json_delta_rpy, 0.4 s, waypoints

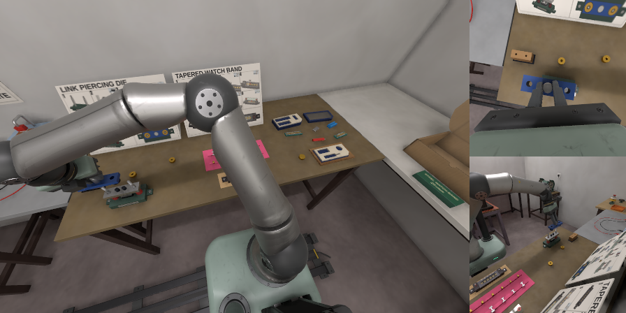R 346 504 160, 42 13 -90, 29 -96 0, 19. Base. Camera 6 133 585, 60 -14 -79, -23 -97 0

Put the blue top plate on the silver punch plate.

{"arm": {"position": {"x": 0.9, "y": -18.1, "z": -1.8}, "rotation": {"roll": 0.0, "pitch": 0.0, "yaw": -0.5}, "grip": 0.00}, "base": {"forward": 0.0, "left": 0.1, "turn_left": 0.0}}
